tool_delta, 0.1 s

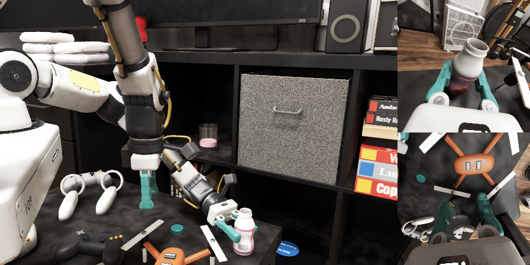R -93 277 553, 0 100 0, -1 0 -100, 48. L 106 415 641, 58 21 -78, -80 -4 -60, 39. Camera 462, 0 27 96, 100 -1 0

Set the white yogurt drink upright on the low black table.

R500500500 L500500501500500500525
